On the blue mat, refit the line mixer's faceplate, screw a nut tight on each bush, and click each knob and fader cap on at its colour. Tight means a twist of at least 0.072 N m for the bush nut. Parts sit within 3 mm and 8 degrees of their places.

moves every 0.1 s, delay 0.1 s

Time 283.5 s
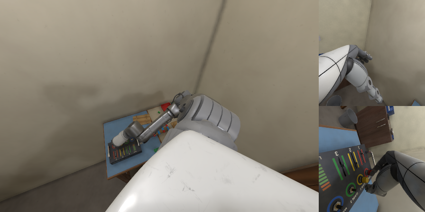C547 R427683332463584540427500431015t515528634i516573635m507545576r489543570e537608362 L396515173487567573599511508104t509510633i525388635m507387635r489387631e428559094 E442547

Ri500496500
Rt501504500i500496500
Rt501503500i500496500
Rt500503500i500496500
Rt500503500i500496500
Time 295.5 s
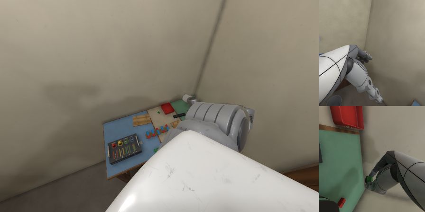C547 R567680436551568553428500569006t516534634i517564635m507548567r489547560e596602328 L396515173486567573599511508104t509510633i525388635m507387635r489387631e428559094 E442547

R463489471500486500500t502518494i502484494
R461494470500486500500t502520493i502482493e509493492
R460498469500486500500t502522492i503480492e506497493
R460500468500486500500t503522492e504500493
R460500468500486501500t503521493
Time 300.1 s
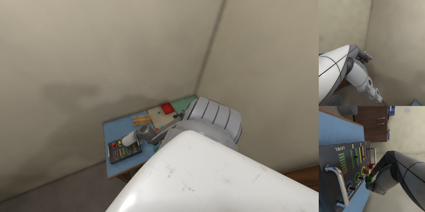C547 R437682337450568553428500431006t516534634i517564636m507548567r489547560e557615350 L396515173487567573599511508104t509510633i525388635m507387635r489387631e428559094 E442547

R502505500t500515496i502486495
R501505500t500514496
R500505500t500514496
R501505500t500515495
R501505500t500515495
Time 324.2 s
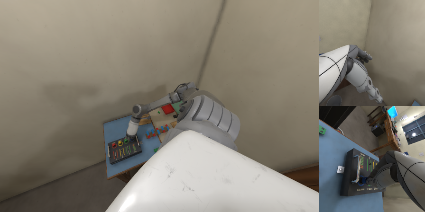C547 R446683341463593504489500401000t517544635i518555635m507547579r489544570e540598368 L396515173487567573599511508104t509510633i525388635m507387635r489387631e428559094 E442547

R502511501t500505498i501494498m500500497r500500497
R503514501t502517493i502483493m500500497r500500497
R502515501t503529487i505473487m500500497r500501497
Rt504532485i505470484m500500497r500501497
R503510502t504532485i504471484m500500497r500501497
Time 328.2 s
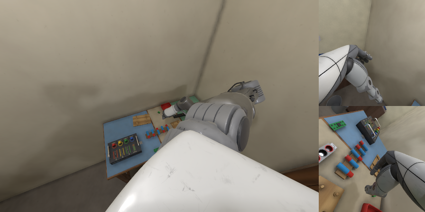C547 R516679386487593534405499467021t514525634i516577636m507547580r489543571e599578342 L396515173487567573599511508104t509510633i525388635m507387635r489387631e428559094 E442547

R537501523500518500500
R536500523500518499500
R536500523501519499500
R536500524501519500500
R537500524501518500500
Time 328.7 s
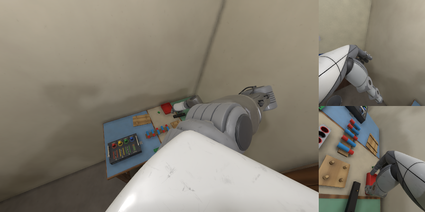C547 R536680399500593536400500501021t514525634i516577636m507547580r489543571e605578334 L396515173486567573599511508104t509510633i525388635m507387635r489387631e428559094 E442547

R536500523501518499500
R536500523500518499500
R536501524500518500500
R536501524501518500500
R536503524501518499500
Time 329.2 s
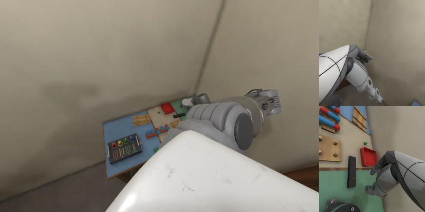C547 R557680413512593534406500535021t514525634i516577636m507547580r489543571e607579330 L396515173486567573599511508104t509510633i525388635m507387635r489387631e427559094 E442547

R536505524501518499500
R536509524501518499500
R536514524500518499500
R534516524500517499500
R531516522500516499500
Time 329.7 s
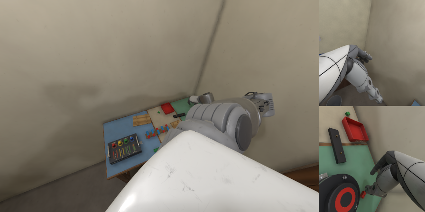C547 R578684426524593528424500565021t514525634i516577636m507547580r489543571e604584332 L396515173486567573599511508104t509510633i525388635m507387635r489387631e427559094 E442547

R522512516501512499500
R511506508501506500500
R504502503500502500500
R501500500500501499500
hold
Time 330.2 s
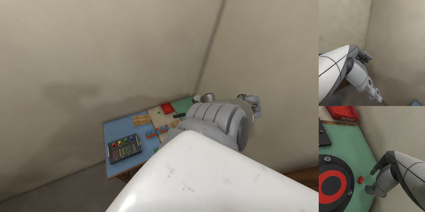C547 R589690433528593523436500577021t514525634i516577636m507547580r489543571e599590335 L396515173486567573599511508104t509510633i525388635m507387635r489387631e427559094 E442547

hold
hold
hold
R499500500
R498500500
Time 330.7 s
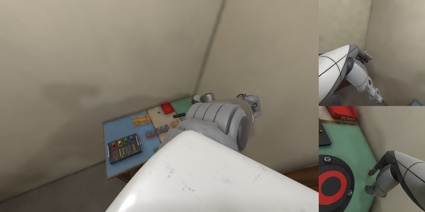C547 R589690433529593523437501577021t514525634i516577636m507547580r489543571e599590335 L396515173486567573599511508104t509510633i525388635m507387635r489387631e427559094 E442547

hold
hold
R496500516504500496500
R492500532507499492500
R491501536507499491500
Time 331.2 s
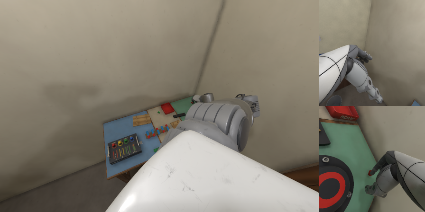C547 R588690436531592525437500577021t514525634i516577636m507547580r489543571e597592336 L396515173486567573599511508104t509510633i525388635m507387635r489387631e427559094 E442547

R492501532507500491500
R495500521505500494500
R498499510502500497500
hold
R500499500501500500500
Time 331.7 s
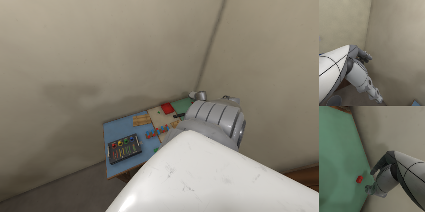C547 R585690450542585534436501577021t514525634i516577636m507547580r489543571e586600342 L396515173487567573599511508104t509510633i525388635m507387635r489387631e428559093 E442547

hold
hold
hold
hold
R500507500
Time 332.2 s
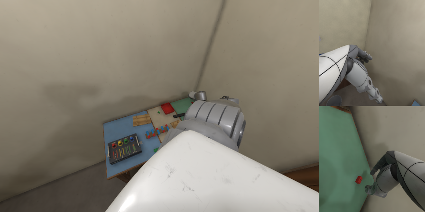C547 R585690450542584534436500577021t514525634i516577636m507547580r489543571e585601342 L396515173486567573599511508104t509510633i525388635m507387635r489387631e428559094 E442547

R501515500
R500517500501501500500
R500515500
R500512499500500499500
R500508499
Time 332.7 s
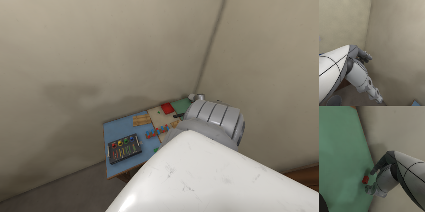C547 R585698450542584534437500577021t514525634i516577636m507547580r489543571e578609342 L396515173486567573599511508104t509510633i525388635m507387635r489387631e428559094 E442547

R499504500
R500501499
hold
hold
hold
hold
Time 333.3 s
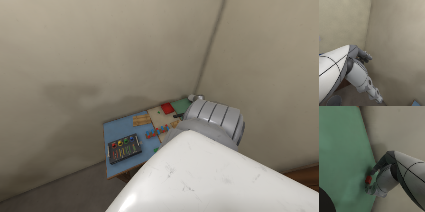C547 R585700450542584534436500577021t514525634i516577636m507547580r489543571e574611342 L396515173486567573599511508104t509510633i525388635m506387635r489387631e428559094 E442547

Rt500502501i500495500
Rt501504501i500494500
Rt501504500i500494499
Rt501506500i500494500
Rt501505500i500495500
Rt501504500i501495500
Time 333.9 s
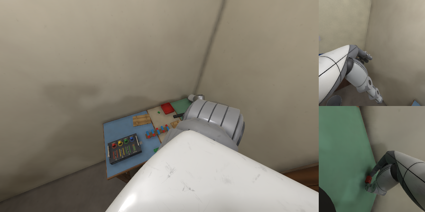C547 R585700450542584534436500577011t515531634i517569636m507547580r489543571e574611342 L396515173486567573599511508104t509510633i525388635m507387635r489387631e428559094 E442547

Rt500501500i500498500
Rt501508497i501491497m500500499r500500499
Rt501517495i502483494m500500496r500500497
Rt502522492i504478491
R500498500t502522493i504479492m500500497r500500497
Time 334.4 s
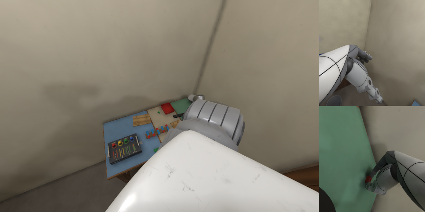C547 R585700450542584534436500577007t516533634i517566635m507547577r489543569e574611342 L396515173486567573599511508104t509510633i525388635m507387635r489387631e428559094 E442547

R500497500t502522493m500500497r500500497
R501492500t502521493m500500497r500500497
R501484500t502521493m500500497r500500497
R501477499t502521493m500500497r500501497
R500474499t502521493m500500497r500501497
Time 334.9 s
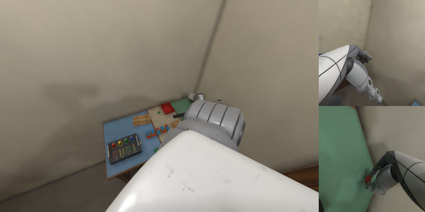C547 R585695451543584534437500577007t516533634i518565635m507547573r489543565e579607342 L396515173486567573599511508104t509510633i525388635m507387635r489387631e428559094 E442547

R500480499t502521493m500500497r500501497
R500490499t502521493m500500497r500501498
Rt502521493m500501498
Rt503521493m500501498r500502499
Rt503521493
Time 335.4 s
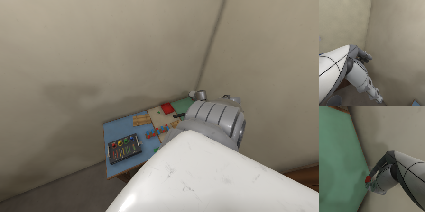C547 R585688451542584534437500577007t516533634i518565635m507548568r489545561e587599342 L396515173486567573599511508104t509510633i525388635m507387635r489387631e428559094 E442547

R494492493500496500500t503521493
R482479483500489500500
R475472475500484500500
R471474471500482501500
R469481470500481501500
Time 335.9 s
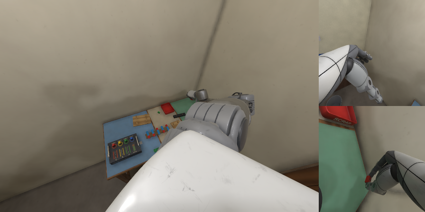C547 R577680443536584541424501565007t516533634i518565635m507548567r489547560e596591338 L396515173486567573599511508104t509510633i525388635m507387635r489387631e427559094 E442547

R467488470500481501500
R466494469500482500500
R466498469500482500500
R465499469499481501500
R466500468499481501500
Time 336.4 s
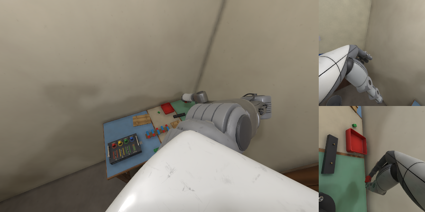C547 R558675427520584551407500536007t516533634i518565635m507548567r489547560e605586330 L396515173486567573599511508104t509510633i525388635m507387635r489387631e428559094 E442547

R465500468500482501500e503504491
R465500468500482500500e502504493
R465500468499481500500
R466501469499481501500
R466500469499482501500
